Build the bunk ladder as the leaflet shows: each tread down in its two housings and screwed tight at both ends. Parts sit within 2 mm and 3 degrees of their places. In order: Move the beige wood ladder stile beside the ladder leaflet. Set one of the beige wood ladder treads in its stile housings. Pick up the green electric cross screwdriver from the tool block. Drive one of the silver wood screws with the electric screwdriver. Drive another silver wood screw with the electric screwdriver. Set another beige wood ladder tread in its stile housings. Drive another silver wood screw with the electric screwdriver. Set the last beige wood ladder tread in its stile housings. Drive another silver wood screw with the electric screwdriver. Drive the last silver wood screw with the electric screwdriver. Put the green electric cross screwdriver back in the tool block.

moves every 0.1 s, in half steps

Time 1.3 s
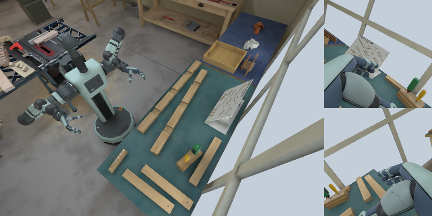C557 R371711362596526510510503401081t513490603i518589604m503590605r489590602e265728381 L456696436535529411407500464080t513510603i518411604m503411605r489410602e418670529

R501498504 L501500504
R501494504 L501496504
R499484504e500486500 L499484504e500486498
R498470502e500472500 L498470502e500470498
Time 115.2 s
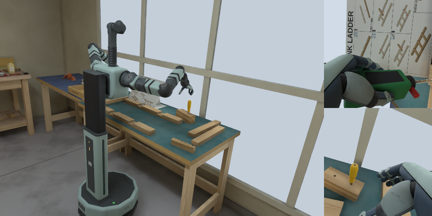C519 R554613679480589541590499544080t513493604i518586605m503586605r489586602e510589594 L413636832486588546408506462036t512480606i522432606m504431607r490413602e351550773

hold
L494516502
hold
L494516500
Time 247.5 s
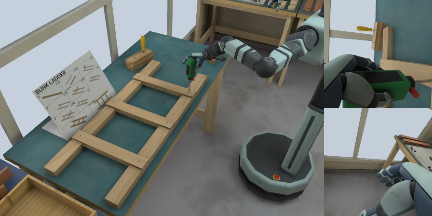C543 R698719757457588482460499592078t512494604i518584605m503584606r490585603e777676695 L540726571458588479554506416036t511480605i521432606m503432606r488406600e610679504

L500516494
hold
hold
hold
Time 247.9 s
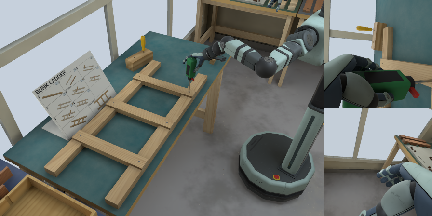C543 R698719757457588482460499592078t512494604i518584605m503584606r490585603e777676695 L540726571458588479555506416036t511480605i521432606m503432606r488406600e610679504

L500516494
hold
hold
hold
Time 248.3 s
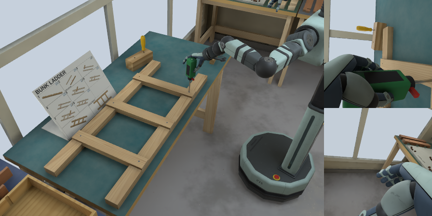C543 R698719757457588482460499592078t512494604i518584605m503584606r490585603e777676695 L540726571458588479555506416036t511480605i521432606m503432606r488406600e610679504

L500516494
hold
hold
hold
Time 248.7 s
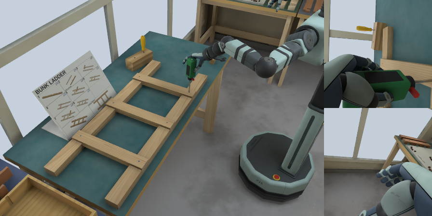C543 R698719757457588482460499592078t512494604i518584605m503584606r490585603e777676695 L540727571458588479555506416036t511480605i521432606m503432606r488406600e610679504

L498516494
hold
L500516494
hold
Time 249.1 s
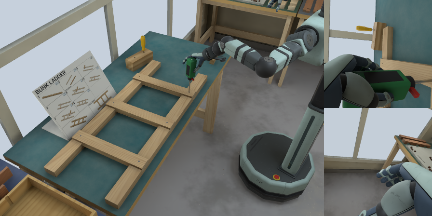C543 R698719757457588482460499592078t512494604i518584605m503584606r490585603e777676695 L540727571458588479555506416036t512480605i521432606m503432606r488406600e610679504

hold
L500518492
hold
hold
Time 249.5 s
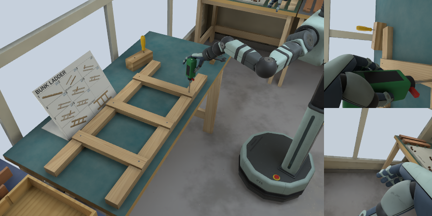C543 R698719757457588482460499592078t512494604i518584605m503584606r490585603e777676695 L540727571458588479555506416036t512480605i521432606m503432606r488406600e610679504

hold
hold
hold
L500518494
